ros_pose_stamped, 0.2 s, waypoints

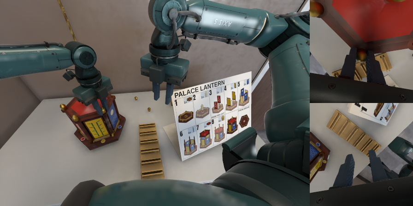R 337 -187 295, -1 0 -100, -85 -53 1, 28. L 482 -9 197, 0 1 -100, 53 -85 -1, 18. Base. Head -28 43. Camera 103 -39 527, 65 -34 -68, -46 -89 0
right_pose: {position: {x: 0.3374, y: -0.1872, z: 0.2951}, orientation: {x: 0.875, y: -0.484, z: -0.002, w: 0.003}}
right_gripper: {position: 0.0276}
left_pose: {position: {x: 0.4819, y: -0.0086, z: 0.1975}, orientation: {x: -0.961, y: -0.277, z: -0.002, w: 0.006}}
left_gripper: {position: 0.0184}
base: {forward: 0.0000, left: 0.0000, turn_left: 0.000}
head: {pan: -0.482, tilt: 0.742}

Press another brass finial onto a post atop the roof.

right_pose: {position: {x: 0.3377, y: -0.1872, z: 0.2954}, orientation: {x: 0.873, y: -0.488, z: 0.002, w: 0.000}}
left_pose: {position: {x: 0.4820, y: -0.0085, z: 0.1973}, orientation: {x: -0.961, y: -0.277, z: -0.001, w: 0.004}}
left_gripper: {position: 0.0344}
base: {forward: 0.0001, left: 0.0002, turn_left: 0.000}
head: {pan: -0.467, tilt: 0.741}
